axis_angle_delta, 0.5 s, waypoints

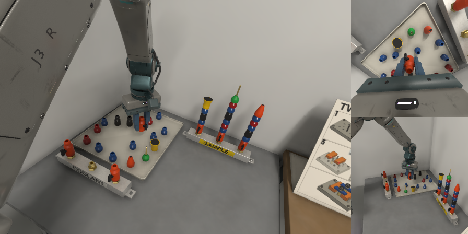R 588 39 917, 0 -1 -100, -75 67 -1, 23. Base. Camera 133 -151 1335, 79 14 -60, 27 -95 14

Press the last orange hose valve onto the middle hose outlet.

position: -8.1 4.1 0.2; rotation: 0.01 -0.01 -1.00 47.8; gripper: 0.0
base: 0.0 0.0 0.0
